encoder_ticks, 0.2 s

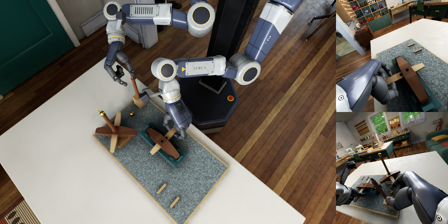R joints -46 62 99 102 2 -94 -28, 537 -115 138, 15 81 -57, 98 -17 0, 12, tips 15 27 124, 15 66 126, 6 43 74, -10 40 66, -22 39 59. L joints -7 41 -34 69 -21 -105 116, 585 114 50, 33 -4 -94, -14 -99 -1, 8, tips 18 -31 107, 18 -61 108, 6 -45 63, -10 -43 56, -22 -42 50. Torso joints 605. Base. Camera 781 251 733, -34 -27 -90, -58 81 -2
1523,2750,3175,3209,2074,975,1733,12,15,27,124,15,66,126,6,43,74,-10,40,66,-22,39,59,1966,2520,1667,2829,1807,851,3367,8,18,-31,107,18,-61,108,6,-45,63,-10,-43,56,-22,-42,50,605,0,0,2048

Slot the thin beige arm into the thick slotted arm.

1523,2750,3175,3209,2074,975,1733,12,15,28,124,15,67,126,6,43,74,-10,40,66,-22,39,59,1957,2544,1675,2787,1815,871,3369,0,18,-39,103,19,-52,104,6,-45,63,-10,-42,56,-21,-42,50,605,0,0,2048
